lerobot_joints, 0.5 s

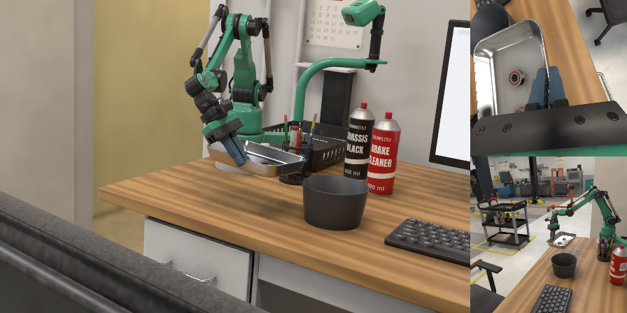R joints 28 30 124 39 85 120, 390 -79 127, 38 51 -77, 56 -79 -25, 3. Camera 1629 -323 460, -95 18 -25, 17 98 6
{"j1.pos": 27.9, "j2.pos": 29.9, "j3.pos": 124.3, "j4.pos": 39.2, "j5.pos": 84.5, "j6.pos": 119.6, "grip.pos": 3}

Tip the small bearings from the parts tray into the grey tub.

{"j1.pos": 16.7, "j2.pos": 29.5, "j3.pos": 114.5, "j4.pos": 31.6, "j5.pos": 79.1, "j6.pos": 125.1, "grip.pos": 0}
